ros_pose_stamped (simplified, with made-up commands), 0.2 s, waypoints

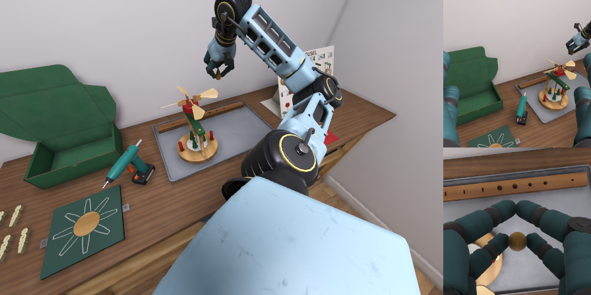R 369 -574 293, 41 -36 -84, -65 -76 0, 0, tips 19 -8 129, 19 6 128, -19 15 131, -19 -15 131. L 349 135 555, 47 -88 -7, -88 -47 -1, 112, tips 19 66 131, 19 -66 131, -19 -66 131, -19 66 131. Base. Head -63 49. Camera 88 -70 523, 30 -58 -76, -89 -46 0
right_pose: {position: {x: 0.3695, y: -0.5743, z: 0.2925}, orientation: {x: 0.899, y: -0.334, z: 0.265, w: 0.101}}
right_gripper: {position: 0.0000}
right_thumb: {thumb_x: 0.0186, thumb_y: -0.0080, thumb_z: 0.1293}
right_index: {index_x: 0.0186, index_y: 0.0064, index_z: 0.1283}
right_middle: {middle_x: -0.0186, middle_y: 0.0154, middle_z: 0.1312}
right_ring: {ring_x: -0.0186, ring_y: -0.0150, ring_z: 0.1311}
left_pose: {position: {x: 0.3490, y: 0.1346, z: 0.5553}, orientation: {x: 0.627, y: -0.377, z: 0.586, w: 0.347}}
left_gripper: {position: 0.1117}
left_thumb: {thumb_x: 0.0186, thumb_y: 0.0661, thumb_z: 0.1310}
left_index: {index_x: 0.0186, index_y: -0.0661, index_z: 0.1310}
left_middle: {middle_x: -0.0186, middle_y: -0.0661, middle_z: 0.1310}
left_ring: {ring_x: -0.0186, ring_y: 0.0661, ring_z: 0.1310}
base: {forward: 0.0000, left: 0.0000, turn_left: 0.000}
head: {pan: -1.091, tilt: 0.858}

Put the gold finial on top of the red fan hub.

right_pose: {position: {x: 0.3776, y: -0.5353, z: 0.2926}, orientation: {x: 0.931, y: -0.231, z: 0.275, w: 0.068}}
right_thumb: {thumb_x: 0.0186, thumb_y: -0.0074, thumb_z: 0.1292}
right_index: {index_x: 0.0186, index_y: 0.0046, index_z: 0.1280}
right_middle: {middle_x: -0.0186, middle_y: 0.0063, middle_z: 0.1283}
right_ring: {ring_x: -0.0186, ring_y: -0.0059, ring_z: 0.1283}
left_pose: {position: {x: 0.3491, y: 0.1348, z: 0.5553}, orientation: {x: 0.628, y: -0.377, z: 0.586, w: 0.347}}
base: {forward: 0.0000, left: 0.0001, turn_left: 0.000}
